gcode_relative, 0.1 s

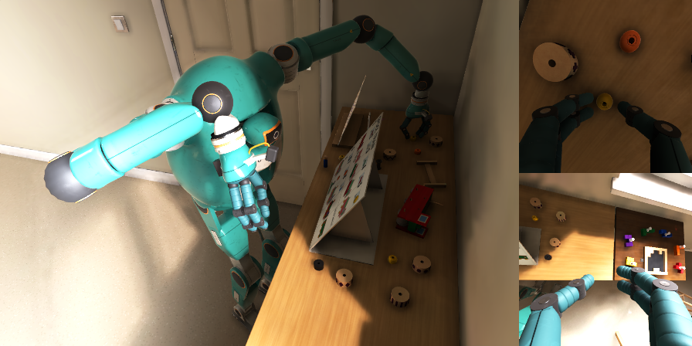R 440 -304 401, 42 -7 -90, 45 -85 27, 31, tips 0 -25 145, 12 24 146, -12 24 147. L 342 657 28, 1 2 -100, -59 -81 -2, 33, tips 0 26 146, 12 -25 146, -12 -24 146. Base. Camera 822 -629 907, -59 52 -62, 72 68 -11

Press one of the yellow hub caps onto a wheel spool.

T1 G91 G1 X0.0 Y0.0 Z0.0 A0.0 B0.0 C0.0 S31.3
T2 G91 G1 X0.1 Y0.1 Z-2.7 A0.0 B0.0 C0.0 S34.0
